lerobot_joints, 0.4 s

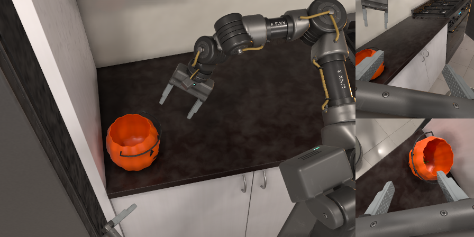R joints 129 49 -112 108 -57 22 -132, 559 -246 249, 32 42 -85, 86 25 44, 80. L joints 61 51 -31 134 -53 24 -113, 391 106 271, -4 -96 -29, -89 16 -42, 110. Torso joints 716. Camera 52 378 1160, 40 -50 -77, -82 -57 -7
{"right_j1.pos": 129.3, "right_j2.pos": 48.7, "right_j3.pos": -111.7, "right_j4.pos": 107.8, "right_j5.pos": -56.7, "right_j6.pos": 21.9, "right_j7.pos": -132.3, "right_grip.pos": 72, "left_j1.pos": 61.5, "left_j2.pos": 50.9, "left_j3.pos": -31.4, "left_j4.pos": 133.9, "left_j5.pos": -52.6, "left_j6.pos": 23.7, "left_j7.pos": -112.8, "left_grip.pos": 100, "t1.pos": 716.3}

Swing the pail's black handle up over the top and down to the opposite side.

{"done": true}
